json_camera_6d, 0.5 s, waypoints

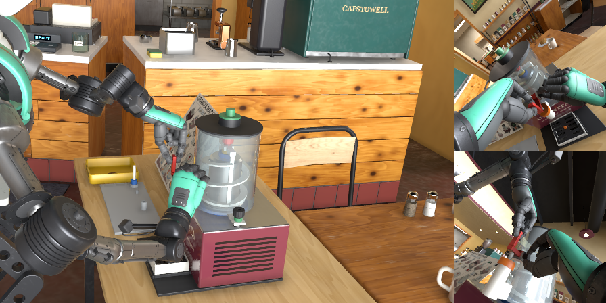R -82 59 1332, 25 -20 95, 12 -97 -23, 2, tips 15 36 123, 16 61 125, 6 44 71, -10 40 63, -21 39 57. L -126 15 1333, 6 93 38, -94 17 -28, 0, tips 15 -37 124, 16 -55 126, 7 -44 65, -9 -41 58, -21 -41 52. Base. Camera 790, 8 -93 -36
{"right": {"position": [-0.082, 0.059, 1.332], "rotation": [-0.961, -0.175, 0.214, 0.124, -0.965, -0.231], "gripper": 0.002, "thumb": [0.015, 0.036, 0.123], "index": [0.016, 0.061, 0.125], "middle": [0.006, 0.044, 0.071], "ring": [-0.010, 0.040, 0.063], "little": [-0.021, 0.039, 0.057]}, "left": {"position": [-0.126, 0.015, 1.333], "rotation": [0.326, 0.339, -0.883, -0.944, 0.172, -0.283], "gripper": 0.000, "thumb": [0.015, -0.037, 0.124], "index": [0.016, -0.055, 0.126], "middle": [0.007, -0.044, 0.065], "ring": [-0.009, -0.041, 0.058], "little": [-0.021, -0.041, 0.052]}, "base": [0.000, 0.000, 0.000]}

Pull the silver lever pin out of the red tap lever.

{"right": {"position": [-0.080, 0.061, 1.329], "rotation": [-0.958, -0.185, 0.218, 0.135, -0.965, -0.224], "gripper": 0.000, "thumb": [0.016, 0.047, 0.120], "index": [0.018, 0.048, 0.121], "middle": [0.006, 0.044, 0.065], "ring": [-0.010, 0.041, 0.057], "little": [-0.021, 0.040, 0.052]}, "left": {"position": [-0.127, 0.016, 1.332], "rotation": [0.323, 0.344, -0.882, -0.945, 0.170, -0.280], "gripper": 0.000, "thumb": [0.017, -0.053, 0.119], "index": [0.019, -0.040, 0.120], "middle": [0.007, -0.045, 0.063], "ring": [-0.009, -0.041, 0.057], "little": [-0.021, -0.041, 0.051]}, "base": [0.000, 0.000, 0.000]}
